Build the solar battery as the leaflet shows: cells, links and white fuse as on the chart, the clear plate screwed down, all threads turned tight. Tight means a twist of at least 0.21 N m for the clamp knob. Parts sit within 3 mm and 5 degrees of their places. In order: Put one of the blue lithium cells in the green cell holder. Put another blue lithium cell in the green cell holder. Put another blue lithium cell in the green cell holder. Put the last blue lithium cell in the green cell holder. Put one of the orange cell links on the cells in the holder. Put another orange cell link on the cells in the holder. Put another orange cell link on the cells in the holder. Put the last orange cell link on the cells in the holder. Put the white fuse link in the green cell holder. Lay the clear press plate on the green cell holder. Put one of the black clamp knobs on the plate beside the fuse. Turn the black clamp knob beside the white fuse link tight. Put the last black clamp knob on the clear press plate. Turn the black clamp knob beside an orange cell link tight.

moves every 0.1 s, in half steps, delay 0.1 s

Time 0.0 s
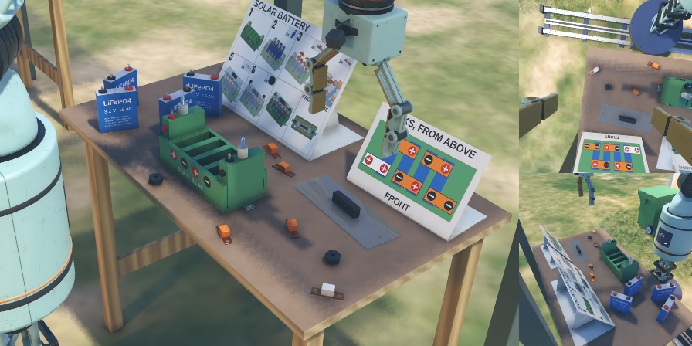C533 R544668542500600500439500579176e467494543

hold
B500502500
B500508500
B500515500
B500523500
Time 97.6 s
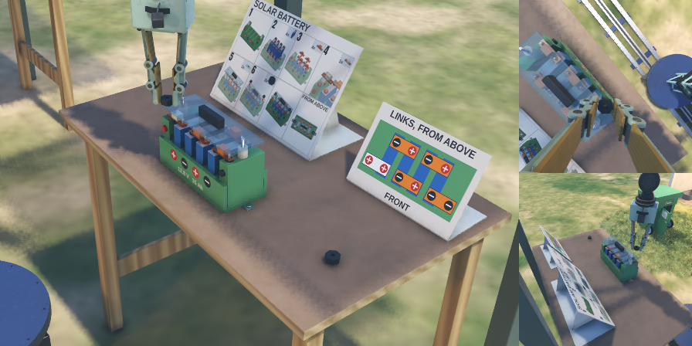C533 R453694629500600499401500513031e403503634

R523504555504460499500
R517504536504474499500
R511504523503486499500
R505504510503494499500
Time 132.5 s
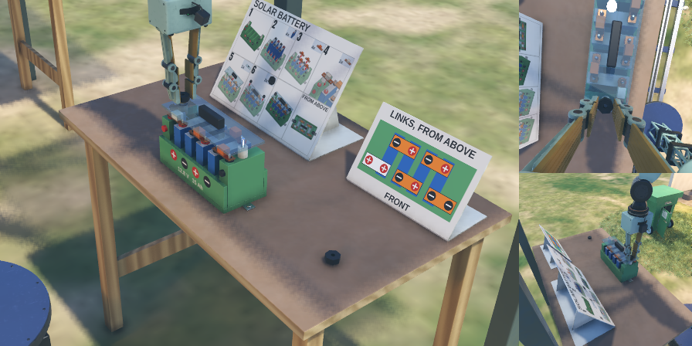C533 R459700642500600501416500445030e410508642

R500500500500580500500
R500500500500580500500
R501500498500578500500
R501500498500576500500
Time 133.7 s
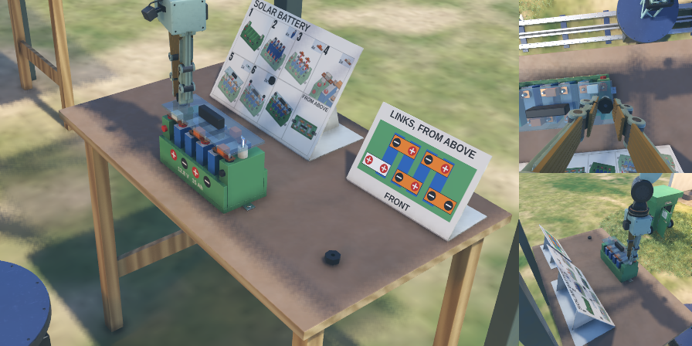C533 R459700642501600500465501594030e410508643

R501500498500576500500
R499500497500576500500
R499500497500578500500
R499500497500580500500
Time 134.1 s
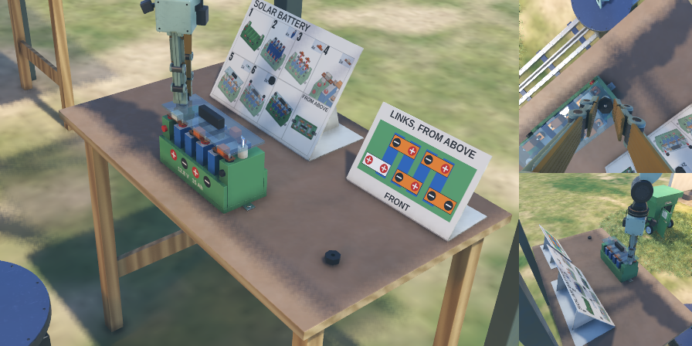C533 R459700642500600499524501597030e410508643

R499500497500580500500
R499500497500580500500
R499500497500578500500
R499500497500578500500
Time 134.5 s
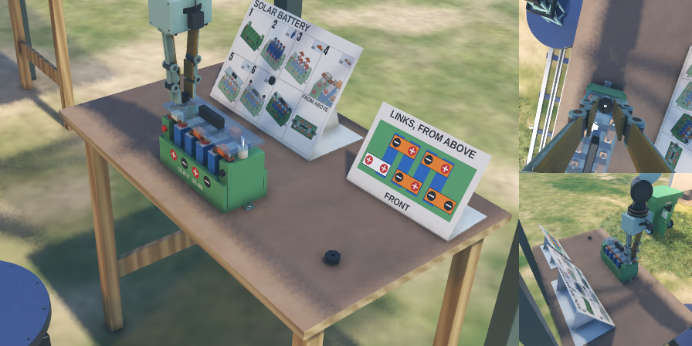C533 R459700642500600499576501566030e411509643

R499500497500578500500
R499500497500580500500
R499500497500578500500
R499498497500572500500
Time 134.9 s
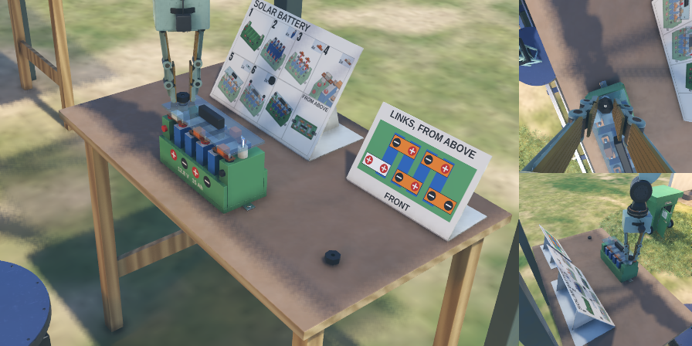C533 R459701642499600500599501511030e411509643

R499498497500564500500
R498498499498558499500
R498498499498550499500
R499498497500542500500
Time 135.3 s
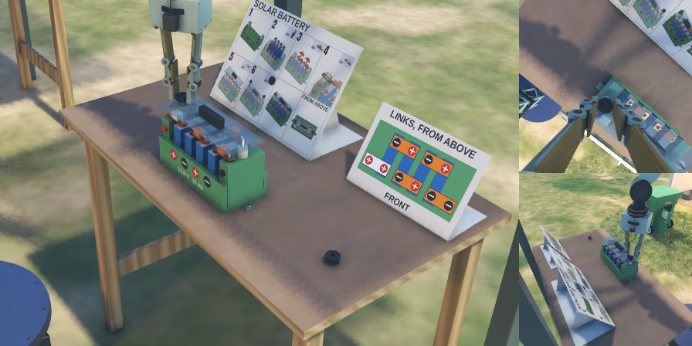C533 R459701642499600500592501461030e411509643

R499498497500534500500
R499498497499528502500
R498498499499520502500
R498498499500512500500
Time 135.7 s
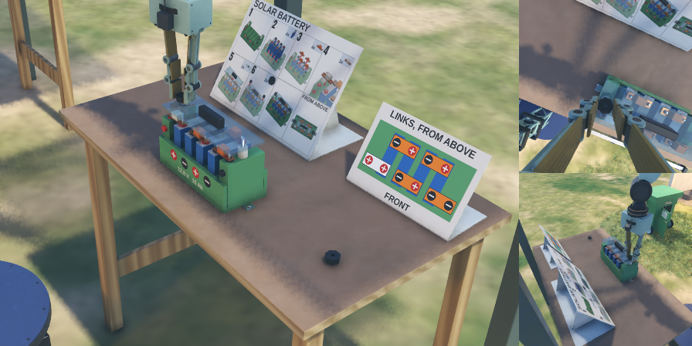C533 R459701642499600500579501439030e411509643

hold
hold
R499498497499516502500
R499498497499530502500
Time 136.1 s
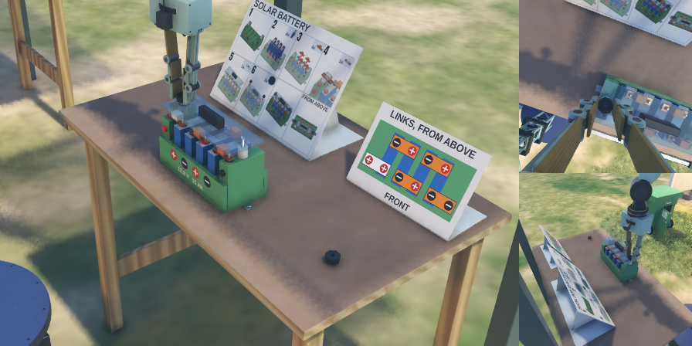C533 R459701642499600500576500436030e411509643

R498498499500534500500
R498498499500532500500
R498498499500522500500
hold
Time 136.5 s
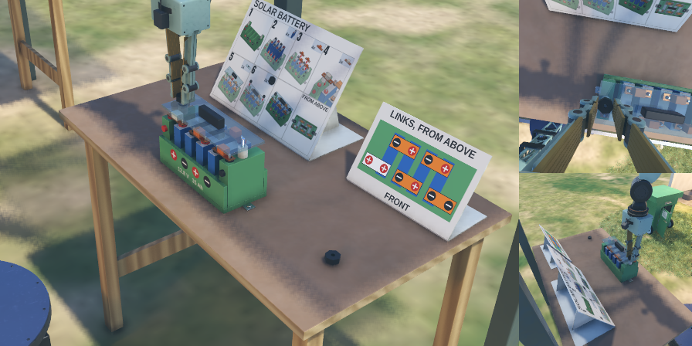C533 R459701642500600500562500421031e411509642

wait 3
R500498500
hold
hold
R500496500499518502500
R500496500499530502500
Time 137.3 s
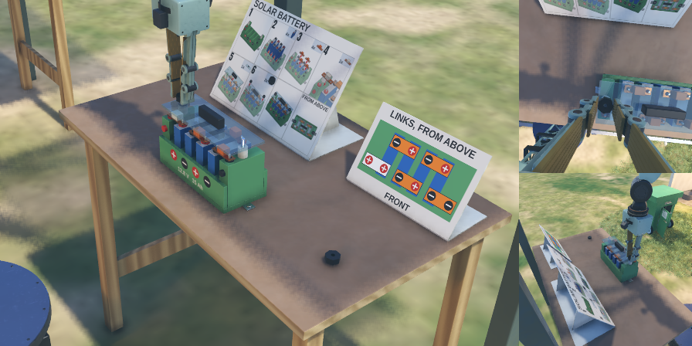C533 R459701642500600500559500420031e411509642

R500498500500522500500
R500498500501510498500
hold
hold
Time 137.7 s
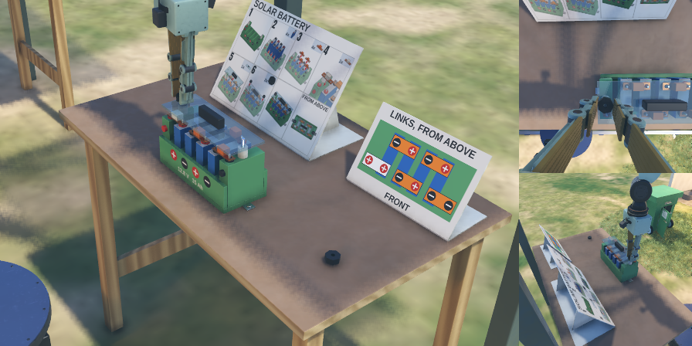C533 R459700642500600501549501413031e411509642

R500498500499516502500
R500498500500528500500
R500498500501522498500
hold
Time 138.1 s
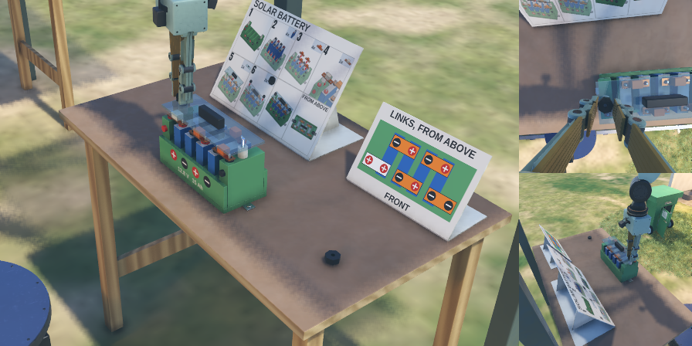C533 R459700642499600500540501408032e411509643

hold
R500498500499502502512
hold
hold
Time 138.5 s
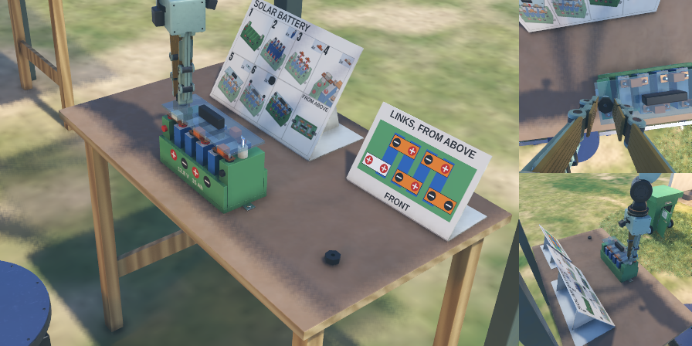C533 R459700642499600500537500407031e411509643

hold
hold
hold
R500500500500494500500
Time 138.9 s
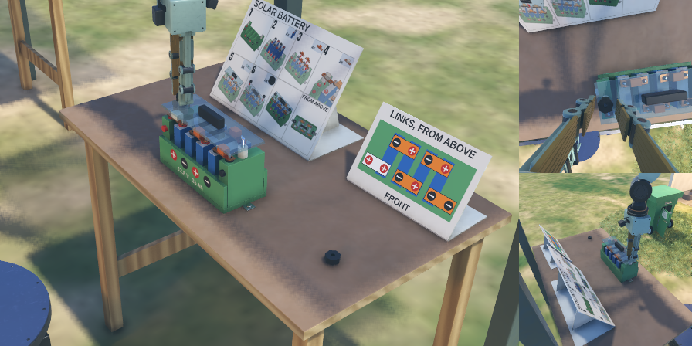C533 R459700642499600500537500407044e410508642

R500500500500466500500
R500500500500434500500
R500500500500420500500
R500500500500418500500
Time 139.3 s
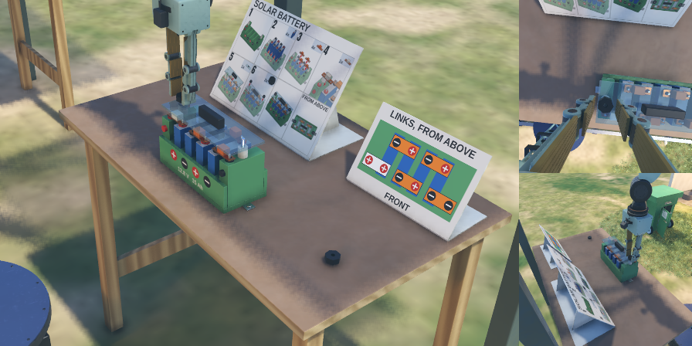C533 R459700642499600500565501424044e411508643

R500500500500418500500
R500500500500418500500
R500500500500420500500
R500500500500420500500
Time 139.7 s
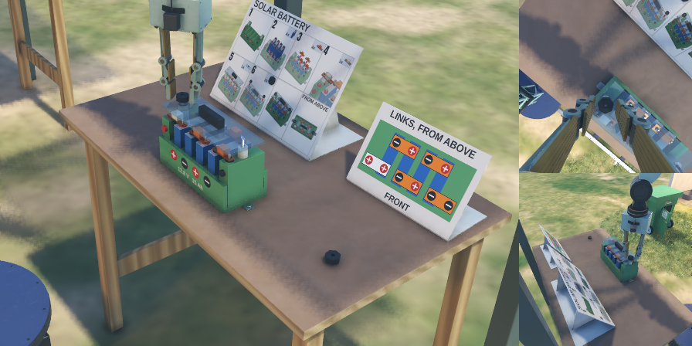C533 R459700642499600499597501477044e410508643

R500500500500418500500
R500500500500424500500
R500500500500454500500
R500500500500484500500
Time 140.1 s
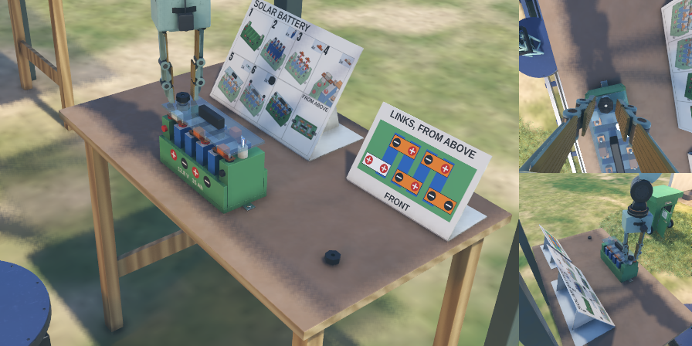C533 R459700642500600499594501534044e410508643

hold
R500500500500502500460
R500500500500502500460
R500500500500500500460
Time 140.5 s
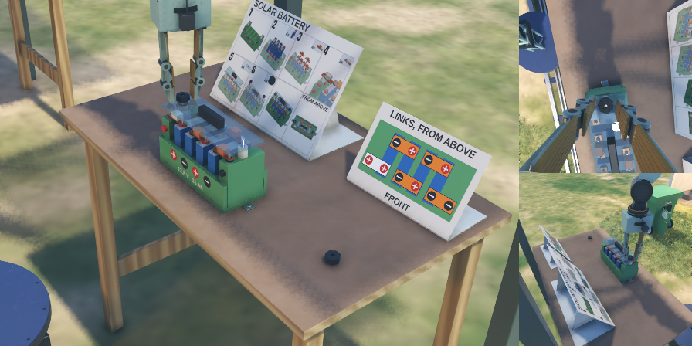C533 R459700642500600499593500536044e410508643

hold
hold
R500500500500500500463
hold
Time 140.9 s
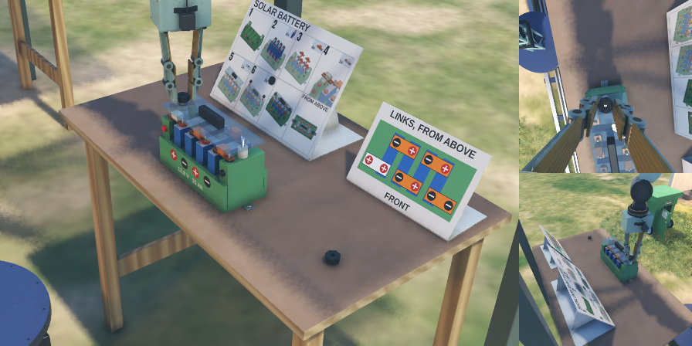C533 R459700642500600499593500537032e410508643

hold
R498500499500502500500
R498500499500514500500
R498500499500528500500
R498500499500534500500
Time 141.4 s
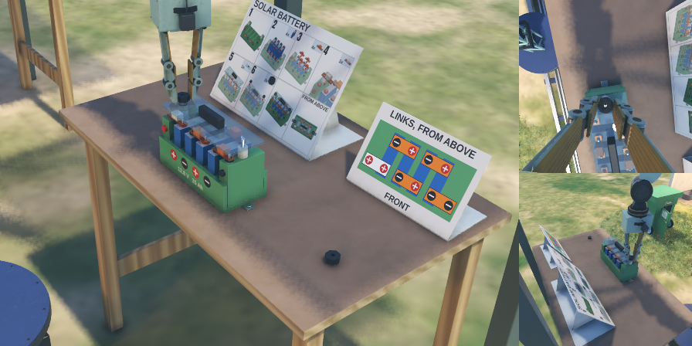C533 R459700642500600499594500533031e410508643

R498500499499532502500
R498500499499520502500
hold
hold
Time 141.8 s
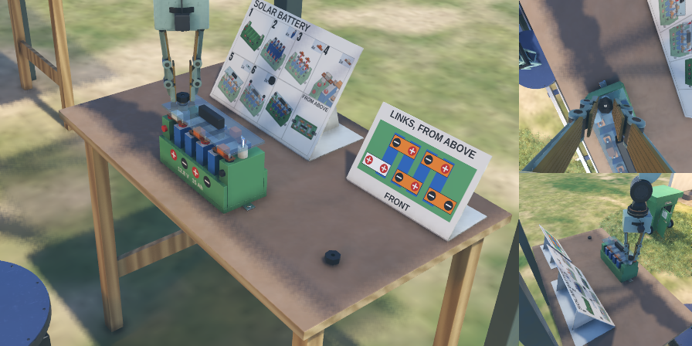C533 R459700642499600499599501513030e410508643

R498500499500514500500
R498500499500526500500
R498500499500532500500
R498500499500534500500
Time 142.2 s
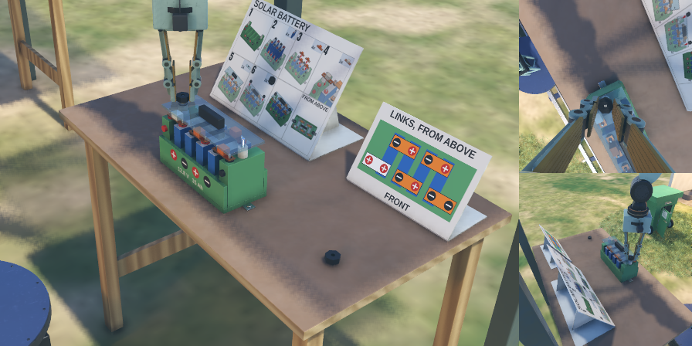C533 R459700642500600499600500505029e410508643

R498500499500524500500
hold
hold
R498500499499508502514
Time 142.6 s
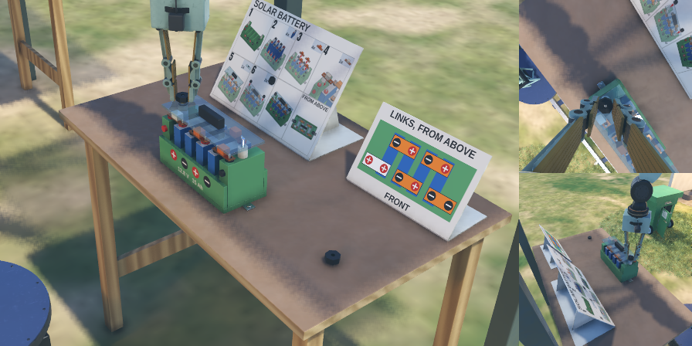C533 R459700642500600500600500492029e410508643

hold
hold
hold
R500498500
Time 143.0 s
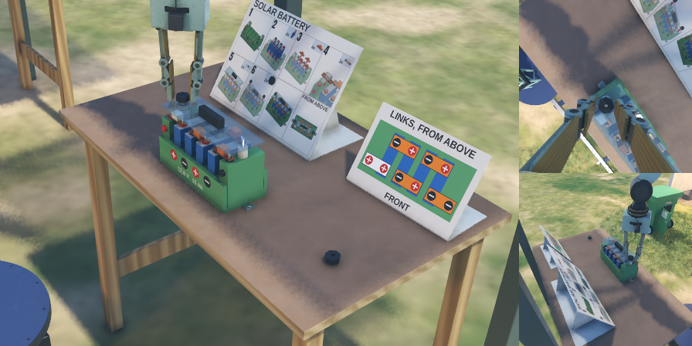C533 R459700642499600499599501489044e410508643

R501484498
R503468499500498500512
R506448496500486500500
R512436489500472500500
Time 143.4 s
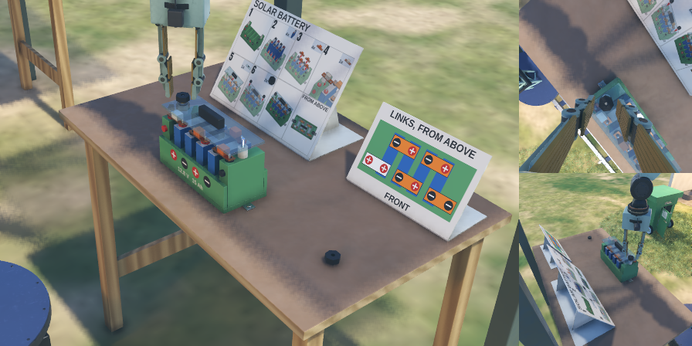C533 R459697642499600499599501489053e408506643

R524446473500464500500
R539466454500462500500
R558492436499458502500
R568504422499456502500
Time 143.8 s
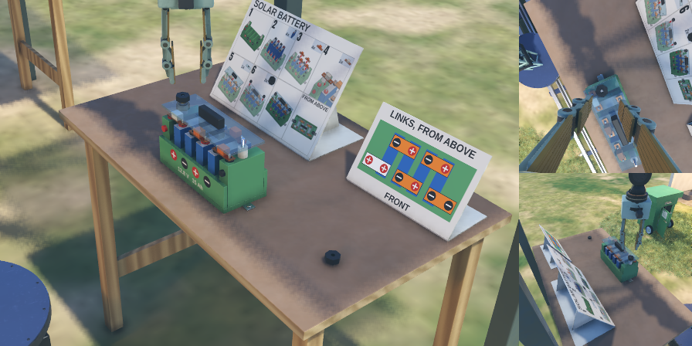C533 R464686636500600499599500514056e401501639

R574514416500456500500
R574516416499458497500
R573516418499458497500
R575518418497458497500
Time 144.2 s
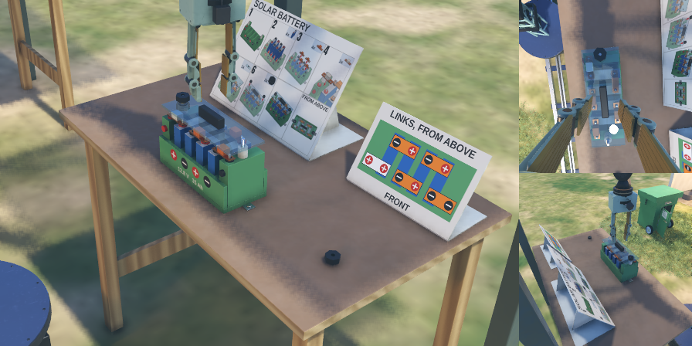C533 R479687618499600500589501546056e410509628

R574516416497458497500
R574516416498458495500
R575518418498458495500
R573522419497458497500
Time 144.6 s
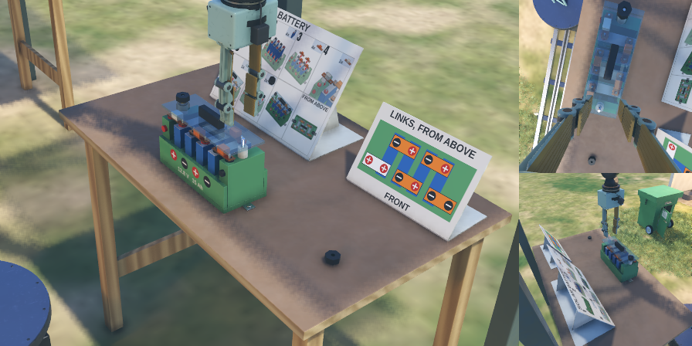C533 R495691600498600501569501572056e419519617

R570530421497458497500
R570542421498456495500
R566552426498456495500
R562562431496458494500
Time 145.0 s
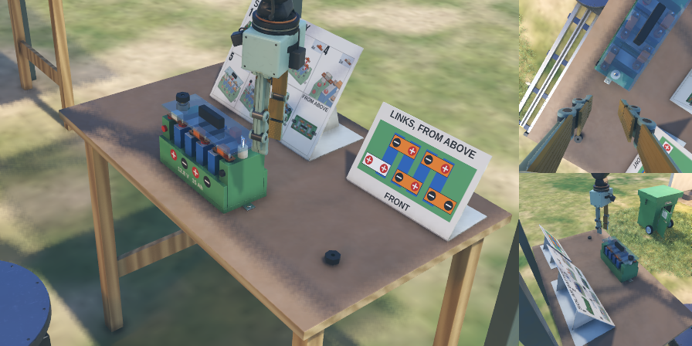C533 R510697582498600501542500591056e428533607

R562566433496458494500
R560568432498458495500
R562568433498458493500
R561570434498458493500
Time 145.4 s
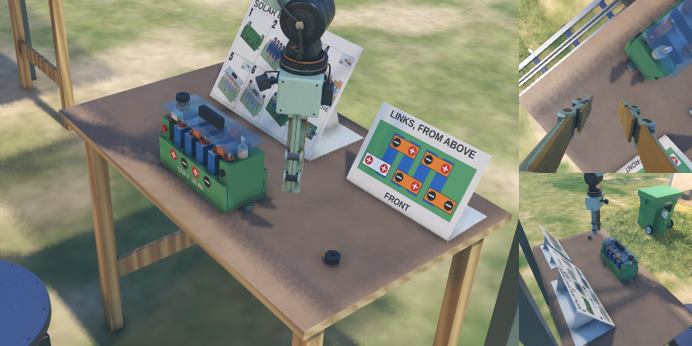C533 R523710567498600501510500599056e438552597

R561568434498458493500
R558566436498460495500
R549556443496466494500
R541546455496472494500
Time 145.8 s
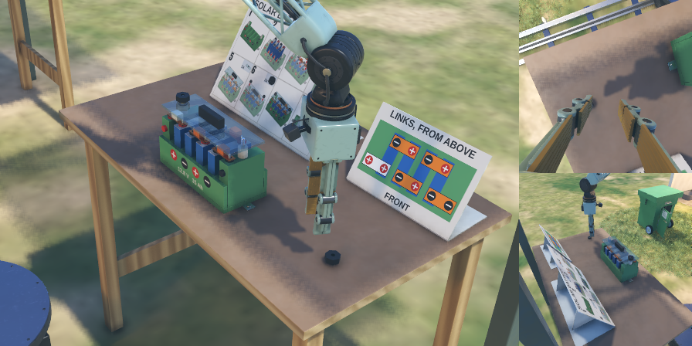C533 R535724552498600501478498598056e446574587

R529532472498482493500
R519522483498490495500
R509510493
R504504499498498495500
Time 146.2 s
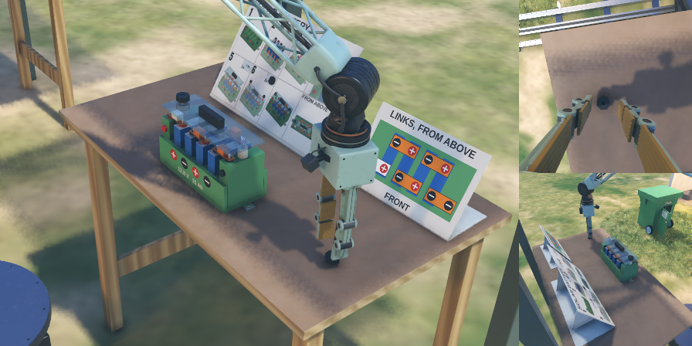C533 R542731545499600501463499593056e449587583

hold
hold
hold
hold
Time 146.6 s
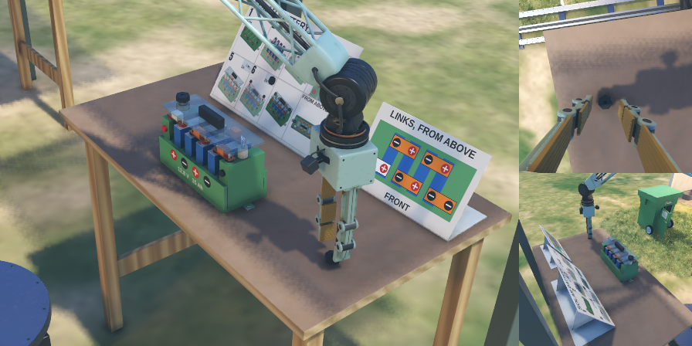C533 R542732545501600500462500593056e448586583

hold
R500502500
hold
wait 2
R502506501500502500500
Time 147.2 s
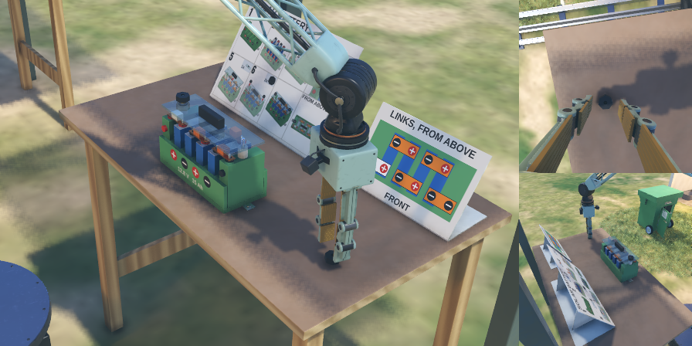C533 R542732545501600500462501593056e448586583

R502514501
R500522500499502502500
R500526500500502500500
R502524501
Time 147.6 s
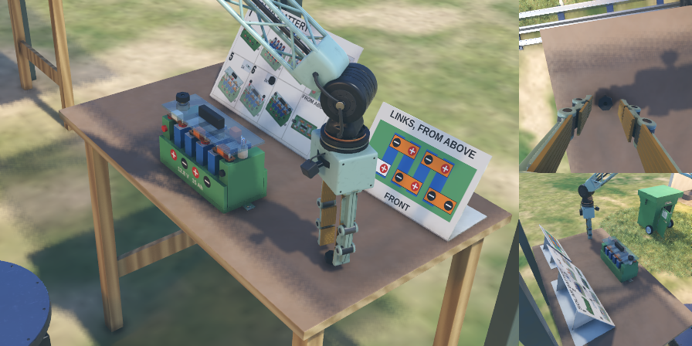C533 R542735545500600500464500593056e449588583

R500518500500500500460
R500508500500500500460
R500504500500500500460
R500500500498500499460
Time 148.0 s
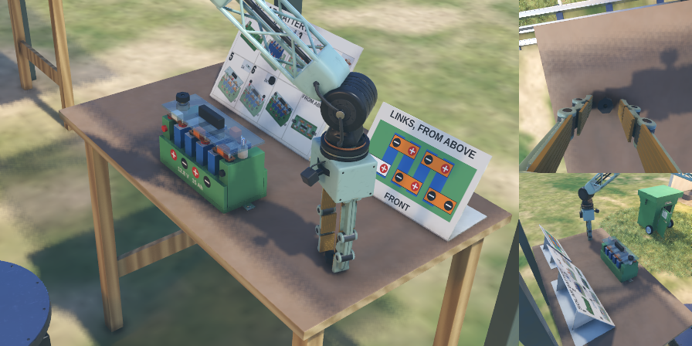C533 R542739545500600500464500593053e450591583

R500500500498500499460
hold
hold
hold
